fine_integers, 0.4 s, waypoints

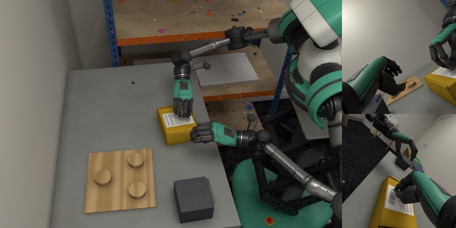R 507 -2 80, 3 27 -96, -8 96 26, 0, tips 14 46 122, 22 53 126, 4 52 125, -13 54 122, -28 56 109. L 477 161 131, 80 -15 -58, -58 2 -81, 31, tips 14 -24 125, 21 -70 125, 4 -69 125, -12 -70 122, -27 -72 109. Base. Camera 583 973 1068, -1 -70 -71, -100 1 0
50652,-190,8047,-1245,30742,4173,0,1428,4570,12207,2187,5295,12592,373,5173,12498,-1254,5392,12179,-2784,5581,10943,47723,16096,13090,-16005,17710,-9810,3056,1441,-2399,12464,2090,-6965,12538,406,-6945,12505,-1212,-7020,12171,-2714,-7197,10947,0,0,0

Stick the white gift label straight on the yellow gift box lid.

53108,-7989,12555,-1145,30718,4255,2982,1528,2470,12507,2075,6914,12501,374,6889,12496,-1281,6996,12199,-2676,7071,10892,47626,16108,13088,-16003,17709,-9811,3024,1451,-2376,12466,2088,-6970,12536,409,-6925,12503,-1209,-7025,12168,-2720,-7211,10948,40,10,-1
